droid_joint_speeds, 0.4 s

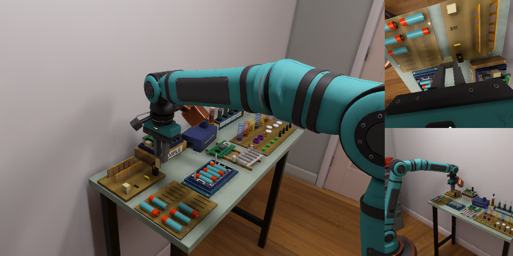R joints 4 13 93 1 74 77, 779 -50 879, 0 1 -100, 99 15 1, 19. Camera 201 407 1348, 63 -64 -45, -69 -72 6

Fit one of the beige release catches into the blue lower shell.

[0.30, -0.08, 0.01, -0.02, 0.06, -0.29, 0.85]
